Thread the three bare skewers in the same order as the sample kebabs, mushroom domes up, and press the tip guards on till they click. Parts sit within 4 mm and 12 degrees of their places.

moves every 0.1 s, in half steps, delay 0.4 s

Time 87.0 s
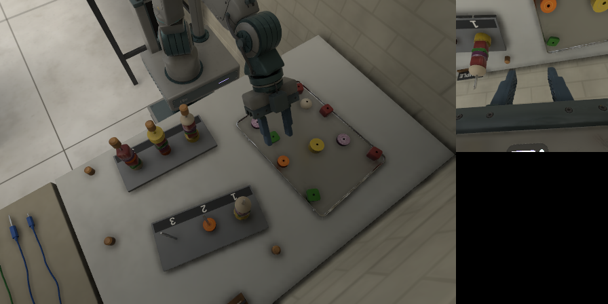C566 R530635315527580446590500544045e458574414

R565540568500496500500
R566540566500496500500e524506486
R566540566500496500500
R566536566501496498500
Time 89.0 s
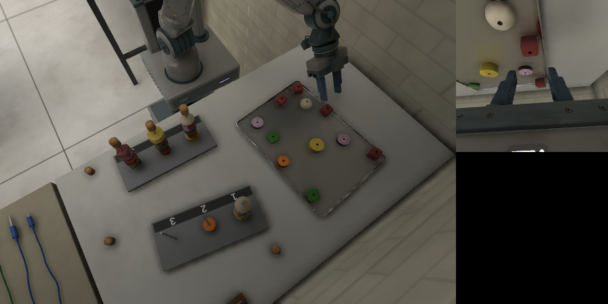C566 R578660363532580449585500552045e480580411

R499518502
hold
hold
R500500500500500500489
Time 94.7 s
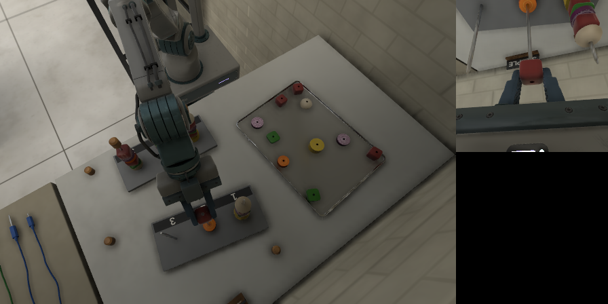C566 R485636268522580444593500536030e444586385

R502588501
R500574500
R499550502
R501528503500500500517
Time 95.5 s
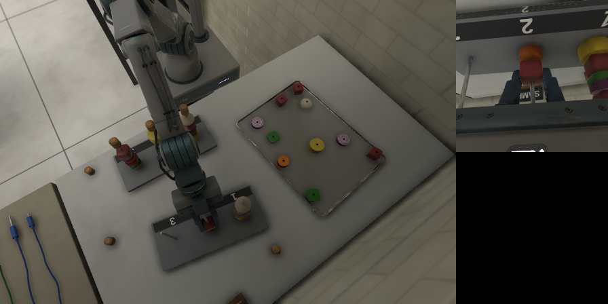C566 R485668268522580444593500536030e443591379

R499494497500500500497
hold
R500500500500500500500
R500498500500500500497
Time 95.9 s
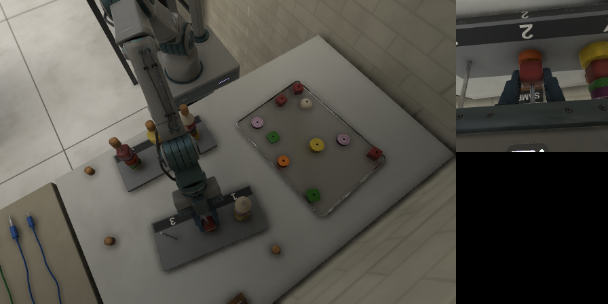C566 R485670268522580444593500536045e444591379

R500498500
R500500500500500500497
R500492500500500500509
R499476502
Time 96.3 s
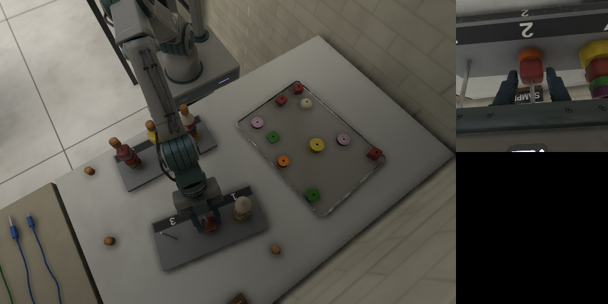C566 R485669268522579443593500536042e444591379

R498450503
R499422506
R499402506
R497394505
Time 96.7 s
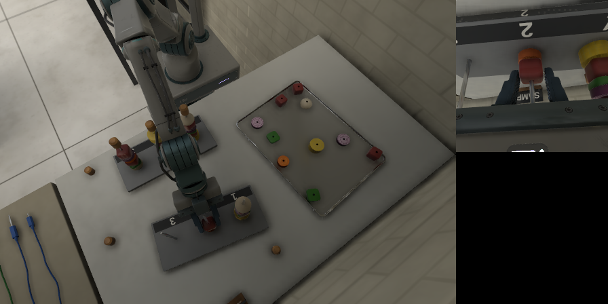C566 R485669268522579444593500536048e444591379

R502394505500500500506
R510394510
R526400519
R545414530
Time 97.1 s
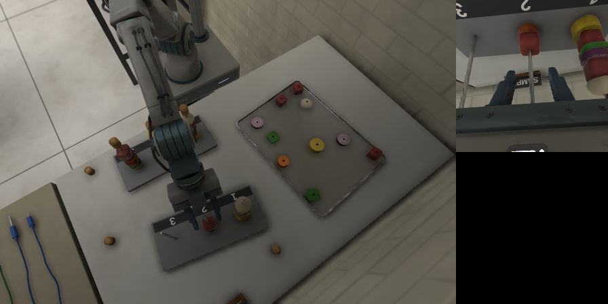C566 R485653269522579443593500536048e443587384

R564436542
R577464552
R584490558
R587512558
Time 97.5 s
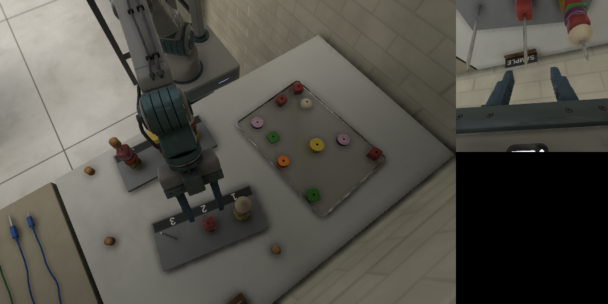C566 R487630271522579443593500536054e446584388

R587524558
R584532558e521492521
R583538557
R582540555
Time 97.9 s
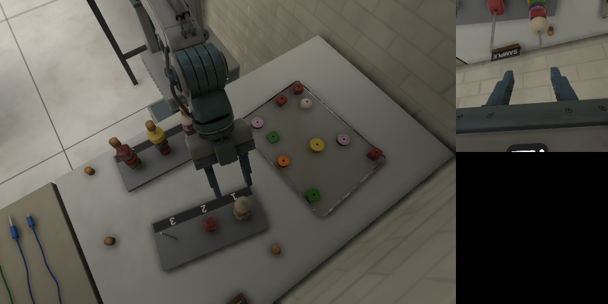C566 R503622282522579443593500536054e452581395

R582544555
R581546556
R579546555
R580546554
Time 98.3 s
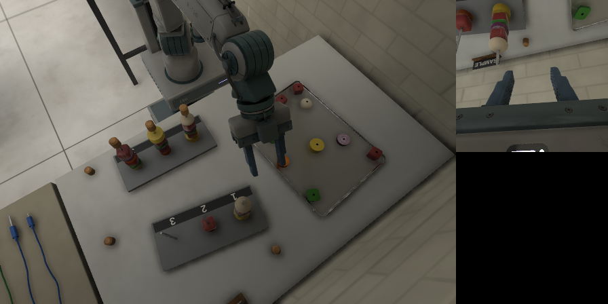C566 R521628294522579443593500536054e458579400

R580548554
R578548553
R580546554
R580546554
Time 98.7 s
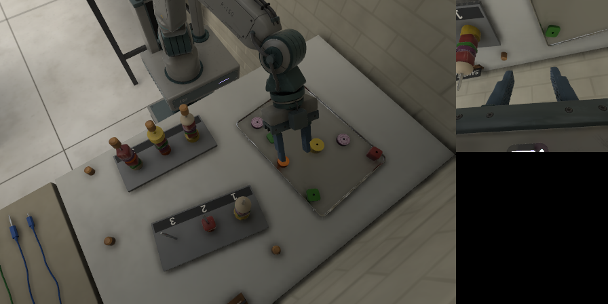C566 R539638306522579443593500536054e464579401

R582546555
R582542555
R584536556e553526491
R581532556
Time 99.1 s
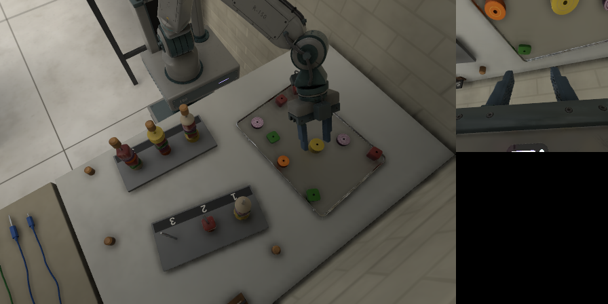C566 R557648317522579443593500536054e474581401

R571526549
R555514537
R533506523
hold
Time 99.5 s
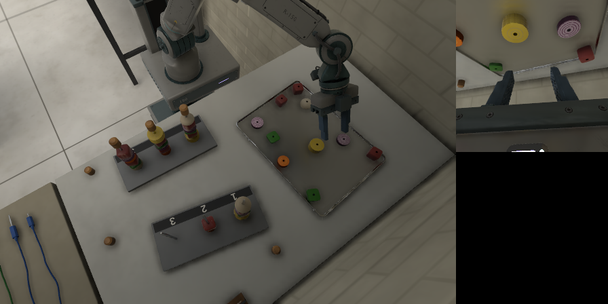C566 R575657329522580443593500536054e485586399

R502500501
hold
hold
hold
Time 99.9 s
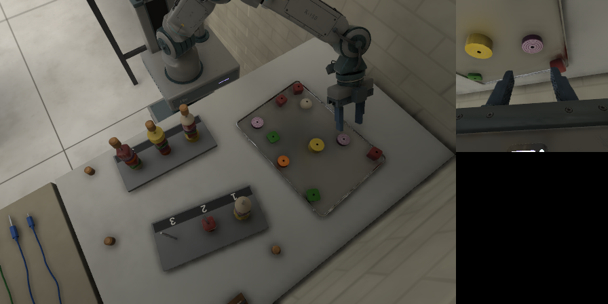C566 R587661337522580443593500536054e494590399

R504512489
R509530480
R511554476
R509568480
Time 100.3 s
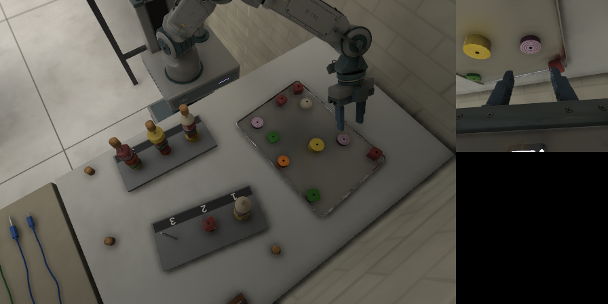C566 R587661337522580444593500536054e494591399

R504562489
R500542496
R499518502
R500506500
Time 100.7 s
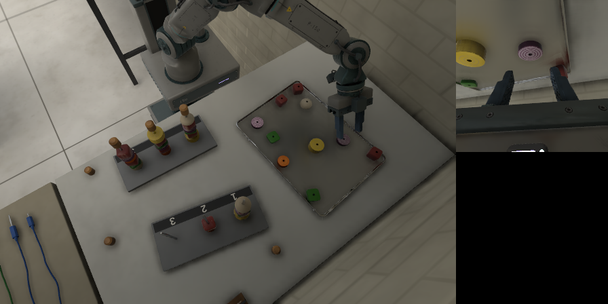C566 R589669334522580444593500536054e497594397

hold
R498498499500500500489
hold
R500500500
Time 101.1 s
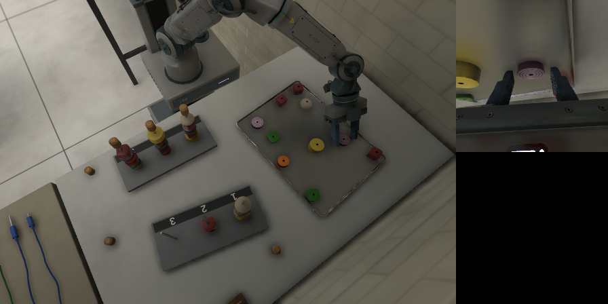C566 R589677333522580443593500536054e500597395

hold
hold
hold
R500500500500500500497
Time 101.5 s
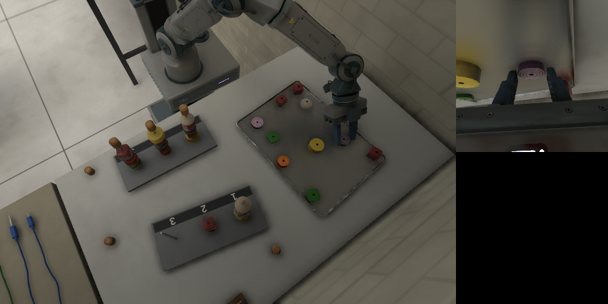C566 R589677332522580444593500536043e500597395

R500500500500500500496
hold
R499500502500500500497
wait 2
R500490500
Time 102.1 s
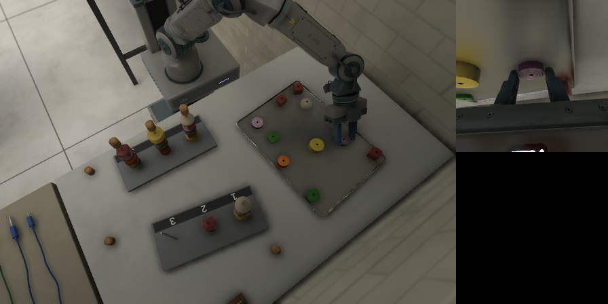C566 R589677332522580443593500536039e500597395

R500476500
R489458491
R468444480
R447436468
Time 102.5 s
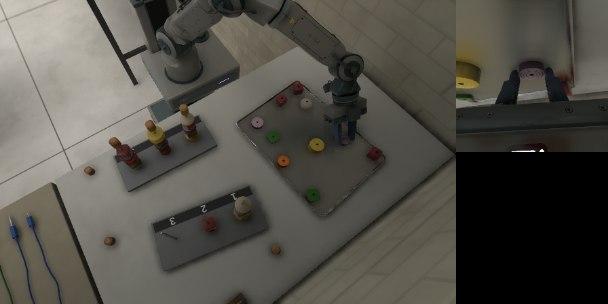C566 R589677333522580444593500536037e500597395

R433440460
R428446453e439472494
R426450452
R423454453
